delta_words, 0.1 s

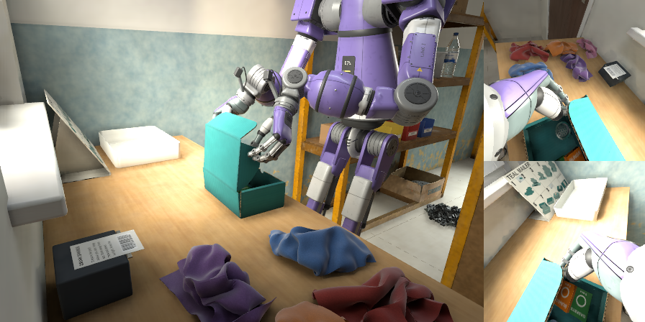R -79 236 930, -31 72 -62, -64 32 69, 0, tips 14 38 124, 19 51 124, 2 54 126, -13 53 120. L 33 238 752, -69 73 1, -32 -32 89, 0, tips 16 -39 124, 22 -52 125, 4 -54 125, -13 -52 121. Base. Camera 1155, 1 33 94, 100 -2 0

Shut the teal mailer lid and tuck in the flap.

R right 2 down 1 near 3 ccw 1t505528487i500486493m503486492r500498499 L left 3 away 3 tipaway 1 cw 1t502469485i498517492m501510495r501504498 B500500500
